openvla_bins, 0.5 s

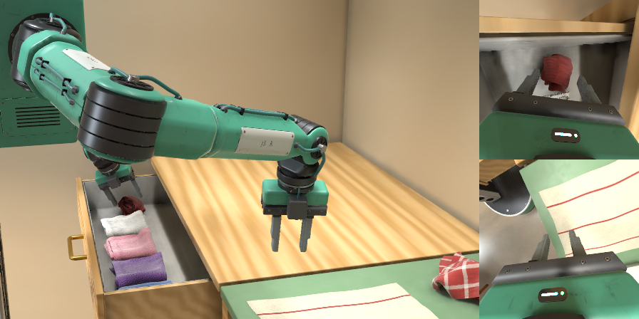R 90 153 1274, -6 90 44, 100 2 9, 40. L -359 121 2245, 33 76 57, 94 -32 -11, 79. Base. Camera 846, 0 -95 -30

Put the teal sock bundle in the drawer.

128 128 128 128 128 128 94 124 98 106 128 142 139 192 128 128 128
